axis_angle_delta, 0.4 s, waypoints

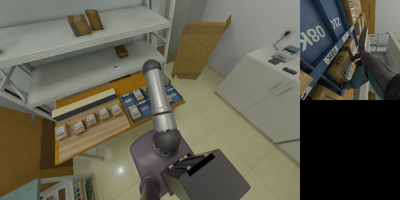R 585 -176 820, 62 1 -79, -1 100 0, 52, tips 16 1 125, 15 91 126, 7 45 62, -10 43 56, -22 42 50. Base. Camera 5 119 1619, 49 -26 -83, -47 -88 0

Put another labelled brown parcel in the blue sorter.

position: 0.1 0.0 -2.1; rotation: -0.19 -0.46 0.87 0.1; gripper: 3.7; thumb: 0.0 1.7 0.0; index: 0.0 -1.6 0.1; middle: 0.0 -0.1 0.1; ring: 0.0 0.0 0.0; little: 0.0 0.0 0.0
